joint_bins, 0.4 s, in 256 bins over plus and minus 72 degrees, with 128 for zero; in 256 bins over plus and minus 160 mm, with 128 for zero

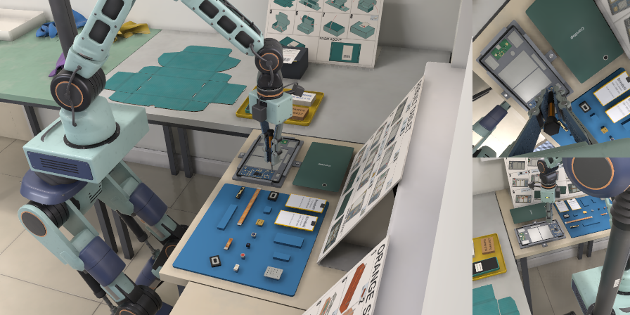R joints -10 31 7 105 -5 45 -46, 490 124 843, -1 -1 -100, 91 -41 -1, 11. Torso joints 282. Base. Camera 889 -959 1642, -35 75 -57, 93 37 -8

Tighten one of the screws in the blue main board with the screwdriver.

112 129 106 127 147 129 195 11 128 128 128 128
